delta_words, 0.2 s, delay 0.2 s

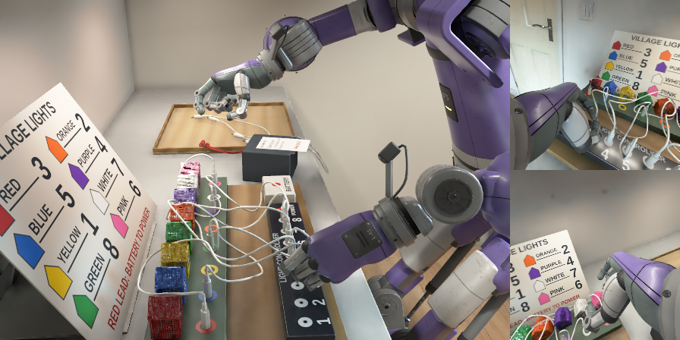R -82 277 892, -38 70 -60, -85 0 53, 35, tips 15 12 111, 15 81 112, 6 44 74, -10 40 66. L 50 388 553, -49 73 48, 73 5 68, 1, tips 18 -34 107, 19 -55 109, 6 -45 63, -10 -43 56. Base. Camera 465, -1 40 92, 100 1 0

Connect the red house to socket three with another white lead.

R right 0t500500500i500500500m499500500r500500500 L down 8 tipleft 1 close 1t503478486i505521484m500500500r500501501 B500500500
